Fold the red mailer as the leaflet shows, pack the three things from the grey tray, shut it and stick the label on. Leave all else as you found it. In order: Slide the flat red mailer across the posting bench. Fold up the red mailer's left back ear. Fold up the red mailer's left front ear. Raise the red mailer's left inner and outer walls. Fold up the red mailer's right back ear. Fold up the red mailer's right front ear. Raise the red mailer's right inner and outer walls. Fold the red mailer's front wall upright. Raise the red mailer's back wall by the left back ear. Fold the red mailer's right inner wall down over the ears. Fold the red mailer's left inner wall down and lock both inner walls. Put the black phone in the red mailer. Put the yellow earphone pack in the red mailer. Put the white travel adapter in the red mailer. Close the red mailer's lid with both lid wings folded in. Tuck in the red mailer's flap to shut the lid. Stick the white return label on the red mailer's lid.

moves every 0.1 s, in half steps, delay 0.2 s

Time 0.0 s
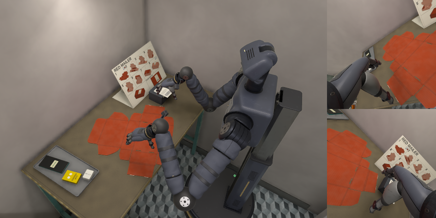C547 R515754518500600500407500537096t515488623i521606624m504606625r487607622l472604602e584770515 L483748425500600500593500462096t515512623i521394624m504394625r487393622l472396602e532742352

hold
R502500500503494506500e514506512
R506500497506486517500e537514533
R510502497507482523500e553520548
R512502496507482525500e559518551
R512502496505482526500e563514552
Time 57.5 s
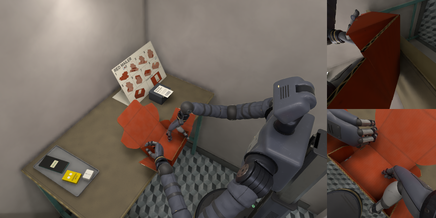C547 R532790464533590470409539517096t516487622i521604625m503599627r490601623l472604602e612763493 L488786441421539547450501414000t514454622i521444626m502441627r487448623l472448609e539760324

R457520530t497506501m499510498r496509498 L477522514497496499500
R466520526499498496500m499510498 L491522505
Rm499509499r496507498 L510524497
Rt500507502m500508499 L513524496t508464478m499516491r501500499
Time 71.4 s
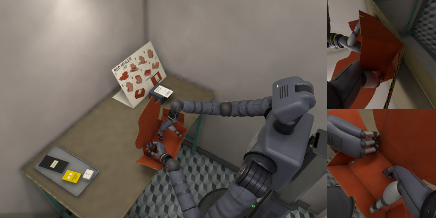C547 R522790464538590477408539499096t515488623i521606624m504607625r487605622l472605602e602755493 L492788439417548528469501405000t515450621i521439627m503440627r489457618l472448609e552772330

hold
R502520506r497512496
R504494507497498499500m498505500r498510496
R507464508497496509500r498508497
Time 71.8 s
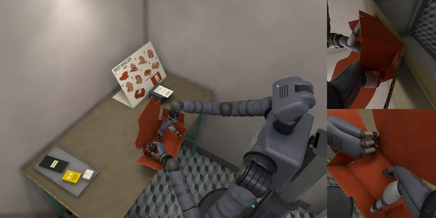C547 R522790465538590477408538499096t515488623i521606624m504609625r486610621l472605602e602755493 L492788439417548528469501405000t515450621i521439627m503440627r489457618l472448609e552772330

R523456499498494521500m500499500r502496501 L497518497495496497500
R546474487502494531500m502494501r503490504 L497518497494496496500
R548500485503494535500m502494501r503490503 Le507508508
R531516492501494535500 L497520497496498495500
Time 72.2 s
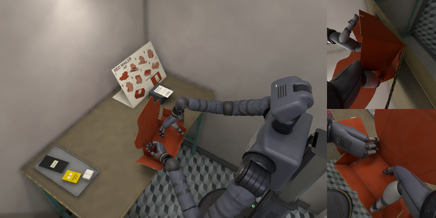C547 R525784465530593478405530497096t515488623i521606624m502613624r484617618l472605602e607757496 L492787439417548528469501405000t515450621i521439627m503440627r489457618l472448609e552773330

R508520499500496532500m500498500 Lt505470480i499529487r499495503
R492516507500498525500 L497520497495498497500
R474508510499498509500
R463502514499500490500
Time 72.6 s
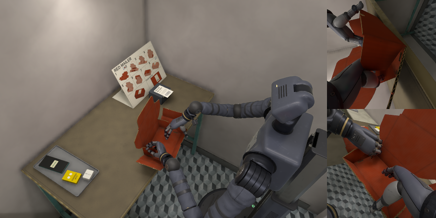C547 R531786463505598480400504494096t515488623i521606624m504607625r487607621l472605602e624766499 L492787439417549527470502405000t515450621i521439627m503440627r489457618l472448609e553773331

R459506515498502475500t499505502 L495520497497498497500
R463514514498504467500t498506502
R472520511500504466500t498509503 L497520497496498501500
R483524505500502466500t497510503 L497520499497498503500
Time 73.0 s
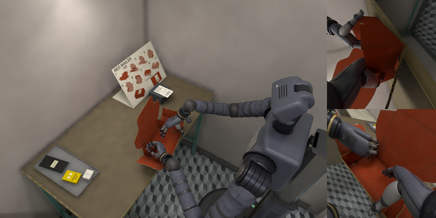C547 R524787466512597478401511494096t517481621i521606624m504607625r487607621l472605602e618763498 L492787439417549527470502405000t515450621i520439627m503440627r489457619l472448609e553774331

R490528503500502466500t497511504 L497520499497498503500
R493530504501504470500t497512504 L497520497499500503500
R497524503500502481500t497514504 L497520497498500501500
Rt497517505
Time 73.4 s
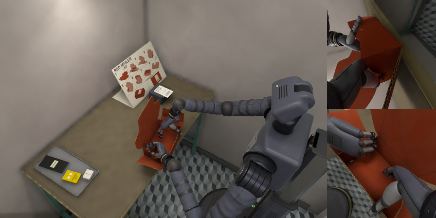C547 R522790467535591477407535496096t516480620i521606624m504607625r487607621l472605602e605756495 L492788439415545527471501404000t515450621i520439627m503440627r488457619l472448609e555775332

Rt498518505r500499501
Rt498518505
Rt497518505
Rt497519505
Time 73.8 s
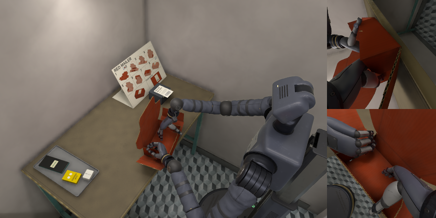C547 R522790468538590478408538497096t516483621i521606624m504607625r488608621l472605602e602755494 L492788439414544527470502405000t515450621i520439627m503440627r488457619l472448609e556775331

Rt497520505m499498501 Lr499496501
Rt497521505
Rt497522505r499498501 L494520500496496501500
Rt497523505r499497501 L494524500497494505500
Rt497524505 L492526501501494508500
R496520501m500497501r500497501 L490526501499494509500
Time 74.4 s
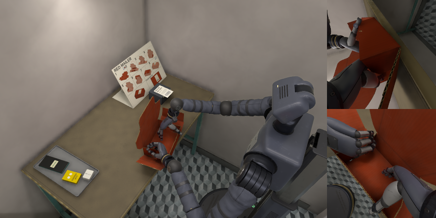C547 R522790467538590478408538497096t516484622i521606624m504608625r488608621l472605602e602755494 L492788439414543527471501404000t514450621i520439627m503440627r488457618l472448609e557775332

Rt496522505 L489524499497494505500
hold
Rm500497501
hold
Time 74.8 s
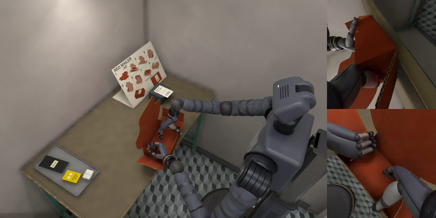C547 R523790467538590478408539497096t515486622i521606624m504607625r487606622l472605602e602755494 L492788439410536525474502404000t514450621i520439627m503440628r488455619l472448609e562778333

Rt498515504i500493501m500497500r500497500l500498501
Rt499507502i500484501m500490499r500489500l500491505 L493526498
R494518502t500504502i500485501m500490500r500488500 L495528497
R497496505501488497500i500487500m500489500r500488500l500493503 L495528497
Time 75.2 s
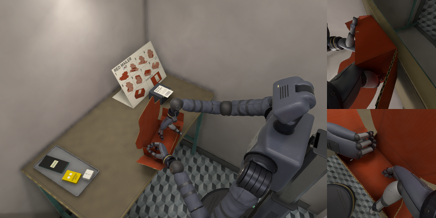C547 R523790467539589478408539497096t515484622i521601625m504602626r488605622l472603603e602755494 L492788439410537525474502404000t514450621i520439627m503440628r488455619l472448609e561778333

R501468510502476499500t499507503i500488500m500488500r500489500l501490503 Lt507469480r499495503
R503448516503472503500i500495500m500489500r500488500l500488502
R505440517502472508500i500495500m500494499r500489500l500495501e498464532
R509442520500474513500m500495500r500495500e512464544
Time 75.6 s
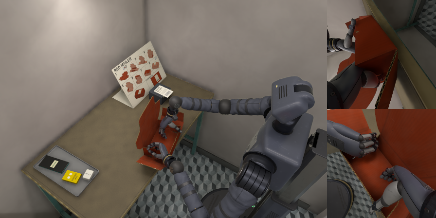C547 R523786469542589484409540487083t515487623i521583625m504587626r488588622l473588609e601753495 L492788439410537525474502403000t514450621i520439627m503440628r488455619l472448609e562778333

R512442524497476518500t500519504i500493500m500497500r500497500l500498499e522474543
R513440527498476520500t500507501i500499500l500499500
R512438532498478521500t500512500m500499500l500497500
R513438534497478522500t500507499m500499500l500499500
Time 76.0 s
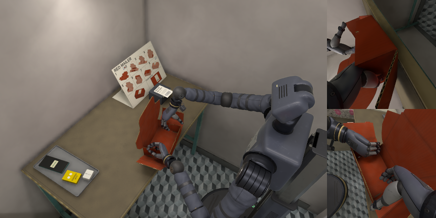C547 R526772474533594491409529469067t515497625i521578625m504580625r488580622l473583609e603746503 L492788439410537525474502403000t514450621i520439627m503440628r488455619l472448609e562778334

R513442536496478520500t500509499
R510472532494478521500t500511500
R504510526489480525500t501515499i500492499m500496499
R503526522487482525500t500503500i500500501m499500500
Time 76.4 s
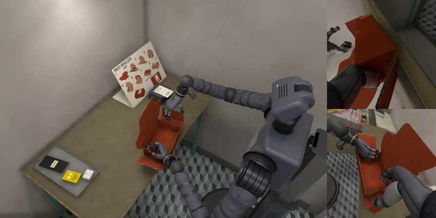C547 R528760481520598494412515456059t515506624i521579625m504580625r488580622l473582609e609743510 L492788439410537525474502403000t514450621i520439627m503440628r488455619l472448609e562778334

R503524522487482525500t500501500i500502500m500501500
R503522524487480525500
R505520528486480523500
R505516530486482523500
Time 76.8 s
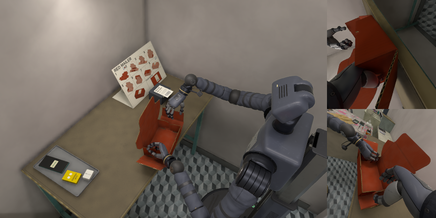C547 R529763486499599486420491441050t515514624i521578626m504579625r488580622l473582609e618749512 L492788439410537525474502403000t514450621i520439627m503440628r488455619l472448609e562778334

R505514528487482525500
R505512530487482525500
R508508531485484524500
R510500532482486523500
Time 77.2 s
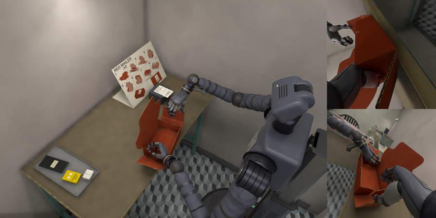C547 R531766492483595475433470432050t515514624i521579625m504579625r488580622l473582609e624754511 L492788439410537525474502403000t514450621i520439627m503440628r488455619l472448609e562778334

R511492534479488521500
R512492536479488521500
R510498539481488519500
R512508544488490510500
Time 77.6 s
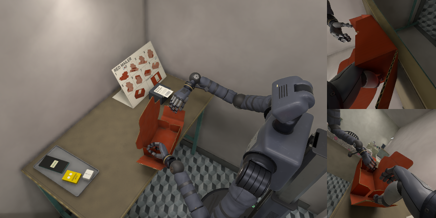C547 R533764499470586459447449432050t515514624i521579625m504579625r488580622l473582609e627756510 L492788439410537525474502403000t514450621i520439627m503440628r488455619l472448609e562778334

R510516545496492501500
R505514530
R499506511
hold
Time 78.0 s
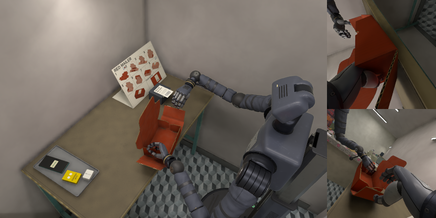C547 R536765508467580450456441433050t515515624i521579625m504579625r488580622l473582609e626755511 L492788439410537525474502403000t514450621i520439627m503440628r488455619l472448609e562778334

hold
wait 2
R498502501
R500500500
R500500500
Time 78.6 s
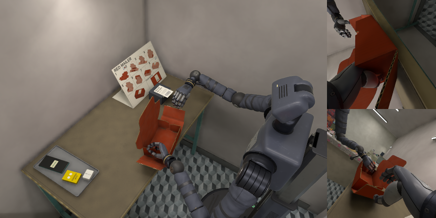C547 R536766508467581451456441432050t515515624i521579625m504579625r488580622l473582609e625754511 L492788439410537525474502403000t514450621i520439627m503440628r488455619l472448609e562778334

hold
hold
R506520540 L496530495496500499500
R511540574
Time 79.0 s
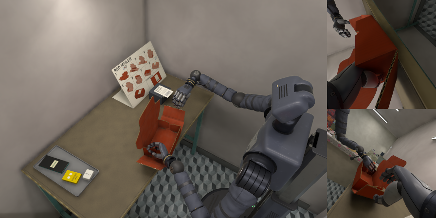C547 R537765508467581451456441432050t515515624i521579625m504579625r488580622l473582609e626754511 L492788439410537525474502403000t514450621i520439627m503440628r488455619l472448609e562778334

R493558557500496500500 L496530495
R469570516502492499500
R460548481505490496500 L496530495
R460512460507490496500
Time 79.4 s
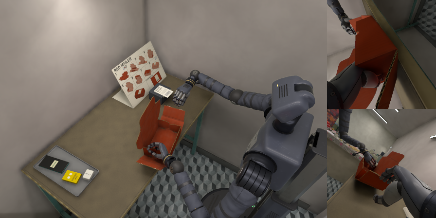C547 R537775519468580450457441432050t515515624i521579625m504580625r488580622l473582609e621750513 L492788439411537525474502404000t514450621i520439627m503440627r488456619l472448609e562778333

R461484445509490495500
R462468432511490494500
R460472427511490494500
R460484427511490494500
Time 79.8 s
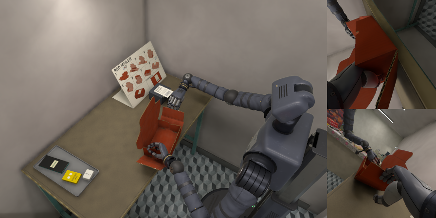C547 R530777511474583451461445427050t515515624i521579625m504580625r488580622l473582609e612747509 L492788439411537525474502404000t514450621i520439627m503440627r488456619l472448609e562778333

R460494427511490494500e476498483
R462504432511492494500
R468524441511496494500
R475542449515498493500
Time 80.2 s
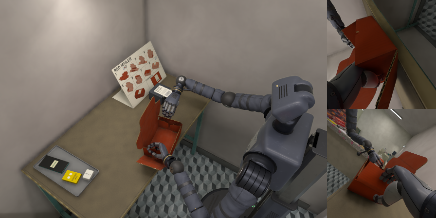C547 R522773493482589458465454418050t515515624i521579625m504579625r488580622l473582609e607748505 L492788439411537525474502404000t514450621i520439627m503440627r488456619l472448609e562778333

R483546466522500491500
R488540481532500488500
R493536490535500485500
R494530494533500485500
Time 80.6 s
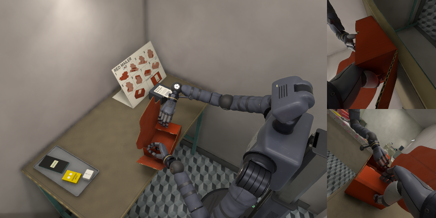C547 R518781484488595471464469412050t515515624i521579625m504579625r488580622l473582609e604749501 L492788439411537525474502404000t514450621i520439627m503440627r488456619l472448609e562778333

R496520499520500491500
hold
hold
Rm499500501
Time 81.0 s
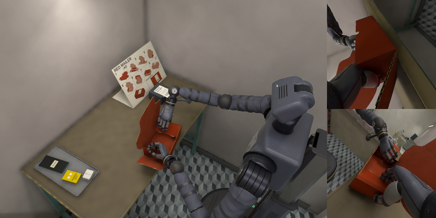C547 R517786483496599490462489408050t515515624i521579625m504580625r488580622l473582609e602748500 L492788439411537525474502404000t514450621i520439627m503440628r488456619l472448609e562778333

R496504501502502499500t500504500i500496500r500496500l500497500
R496514501508502504500t500505500i500495500r500495500l500496500
R497526503512500511500i500499500r500495500l500496500
R495530504514500512500t500507499i500497500m501497499l500496500
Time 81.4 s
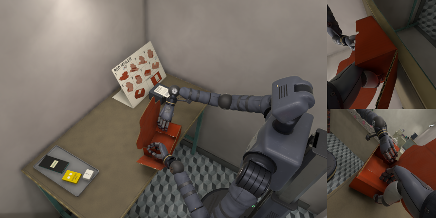C547 R517786483495600492462490408049t516516624i521578625m504581626r488578622l473580609e602748500 L492788439411537525474502404000t514450621i520439627m503440628r488456619l472448609e562778333

R495528504514502512500
R496524506515502514500i500495499m500497499r500498500l500497500
R496522508514500517500t500505500i500495500m500497500r500497500
R497518509512500517500t500506500i500495500m500497500l500498500
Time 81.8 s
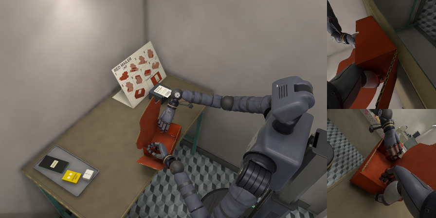C547 R517791484485599502462496408041t515521624i521576625m504578625r488574622l473576609e606752501 L492788439411537525474502404000t514450621i520439627m503440627r488456619l472448609e562778333

R497514509511500515500t500507499i500496500m500497500r500498500l500498500
R497512509509500514500t500508498i500494499m500496499r500497500l500497500
R496508508506500511500t500508498i500494499m500496499r500497500l500496500
R496508508503500510500t500507499i499493499m500496500r500497500
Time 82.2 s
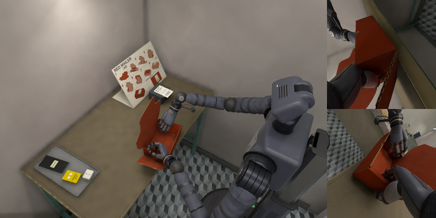C547 R516794486473596511462500408031t516527623i521572625m504574625r488571622l472573609e612755502 L492788439411537525474502404000t514450621i520439627m503440627r488456619l472448609e562778333

R496506506503500510500t500507499i499494499m500497500r500498500l500497500
R497506505504500507500t500507498i500493499m500497500r500498500
R497504505504500507500t500508498i500493499m500497500r500497500l500497500
R495504504503500510500t500508498i500493499m500497500
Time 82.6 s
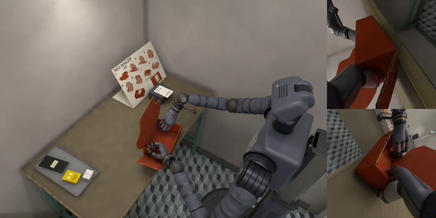C547 R516795488466593514462500408020t516533622i521567624m504569624r488567622l472569609e616758503 L492788439411537525474502404000t514450621i520439627m503440627r488456619l472448609e562778333

R495504504503500510500t500509498i500493499m500497500r500497500l500497500
R497506503503500510500t500510497i500493498m500496499r500497500l500497500
R497506503505500509500t500511497i499492498m500496499r500497500l500497500
R497504503504500507500t500512496i499491497m500496499r500497500
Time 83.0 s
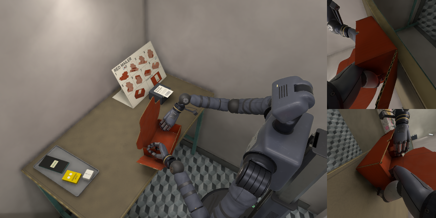C547 R516795489459590517462500408012t516537622i521563624m504566624r488564622l472566609e618759503 L492788439411537525474502403000t514450621i520439627m503440627r488456619l472448609e562778333

R496504501502500508500t500511496i499491498r500496498l500498500
R496504499t501512496i500491498m500497500r500496498l500498500
Rt501513495i500491497m500497499
Rt501516494i500490496m500496499r500498499l500498500
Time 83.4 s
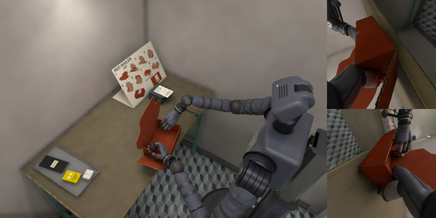C547 R516795489454587519462500408006t516540621i521560624m504562623r488562622l472563609e622761503 L492788439411537525474502403000t514450621i520439627m503440627r488456619l472448609e562778333

Rt501517493i499489496m500496499
R494504502500500500500t502518492m500496499 L497530497496500499500t505476486i500522491m501513494r500496502
Rt502520492i499488496m500495499l501498499 L494526496494502496500t502491496i500508498m501505498r500499501
Rt502521491i500487495m500495498r501497499l501497499 L494522494493502492500t500501500i499499500m500499500r500499500l500499500
Rt502522491i500486495m501494498 L493516492493502490500t500502500i498498500m500498500r499497500l500497500
Rt502523489i499485494m501493497l500499500 L494506494494504487500t500503500i499497500m500497500r499495501l500496500
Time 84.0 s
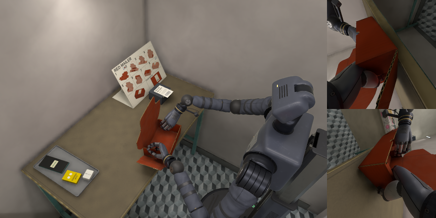C547 R516795489453586519462500407005t516540622i520559624m504560624r487561621l472561609e622761503 L493788439411538525473502404000t514451622i523439627m503440627r488456619l472448609e561778333

Rt502524488 L494498496495502483500t500504500i499497499m500497499r499495501l500495500
Rt502525488i499484494m500493497l500498500 L497486499493500479500t500516501i500492498m501491498r498479503l500489500
R498504501t503526487 L508474499494500475500t501525502i500484497m501489496r500465502l500480500
L516466497495498470500t501527502i501483498m501487498r500464501l499482501
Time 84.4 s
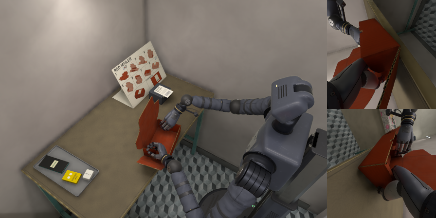C547 R515795489454586519462500407004t516540622i520558624m504560624r488561621l472561609e622761503 L492788437416547526471501404005t514454622i520434627m503435628r488454618l472444609e555774330

Rt504528486i500483493m500492497l501498499 L527460498494498468500i501489498m501488498r501470502l500487500
Rt504530484l501498499 L531458498494498468500t500510501m501493499r502473502l501492499
Rt504532483 L525464494496496468500i500501500r502471501l501495499
L514472485500494466500i500505500r501472501
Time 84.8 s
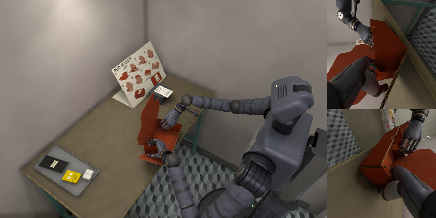C547 R515795490453586519462500408004t516539623i521558624m504559624r488560620l472559609e622761503 L495781436427564522474503404051t515481624i521413624m504417625r488433618l471423610e548770331

Rt503533481i498482492m501492496 L509474482502494468500t501496500i500504501m500499500r500481502l500498500
L507472481500494468500t501487499i499509502m500504500r499492503
L507470481500494468500t502477496i499515501m500509500r498496503
Rt503532482i500480491 L507470481502494468500t503469491i499521499m500513499r499497502
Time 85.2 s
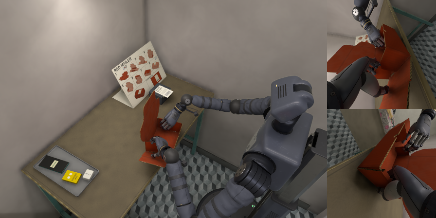C547 R515795490453586518463499407004t516540623i521558624m504559624r488559620l473558608e622761503 L499775433443580518480508402059t514484624i522410624m505409625r489422619l472418609e543767332

L503472478502492468500t502483494i500516498m500511499r500500501l500501500e487492504
L498474473502492468500t499524503i500496500m499503500r500502500e490492501
Rt504530484i501478490m500490495 L492484450509494468500t498531507e505492469
L484496425515494468500i500491501m500499501e523492440
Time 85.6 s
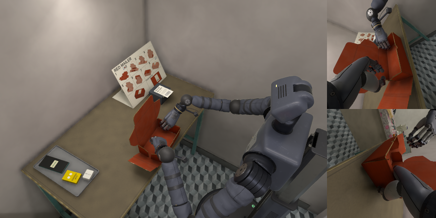C547 R515795489453586518462499407003t515541622i519559625m504559624r488559620l473558609e622761503 L501769428463591517488513402014t517455618i521431624m505421624r488418622l472417609e540765332

L484502417517496467500e532494437
Rt501530483i495480491r499499500 L483502421517496469500e534496447
Rt500531483m501492496r500498500 L485502433521496472500
L487504441522500476500
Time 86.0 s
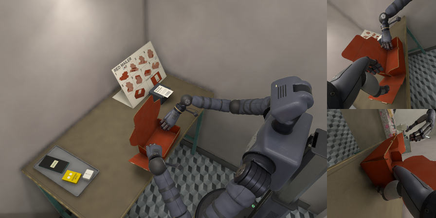C547 R515795489453586519462500408003t518540622i526558625m504558623r488559620l473558608e622761503 L500767414486596525497524403049t515485625i521421625m504421625r488420622l472418609e544763322

Rr500497499 L487514445525506486500
L487522452530510497500
L487528460532512502500
L489534466528512504500
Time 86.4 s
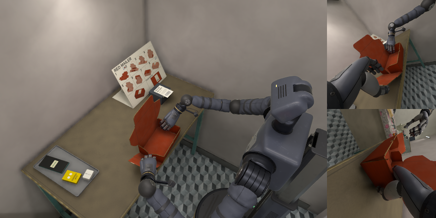C547 R515795489453586519462499408003t518541622i525559625m504559623r488558621l473558608e622761503 L497768400502591541502541409049t515485625i521421625m504421625r488420622l472418609e552764315

L490544474515510501500
Ri495479490m500491495r501497499l501500500 L490548482504508501500
Rt500530484 L495532491500506500500
hold
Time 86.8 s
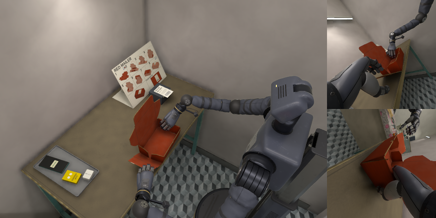C547 R515795489453586519462500408003t518541622i525559625m504559623r487558620l473558608e622761503 L495775393505581559494559419049t515485625i521421625m504421625r488420622l472418609e558769317

hold
hold
hold
hold
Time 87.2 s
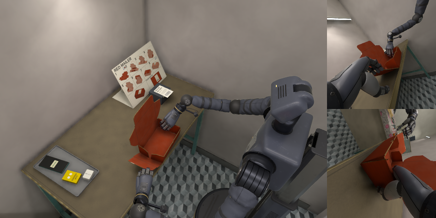C547 R515795489453586519462500408003t517541622i524559625m504558623r488558620l474558608e622761503 L495779392507581559492559420049t515485625i521421625m504421625r488420622l472418609e558770318

L503498501
L504496501
L504496499
Rt499529484i495478489r500496499l499500500
hold
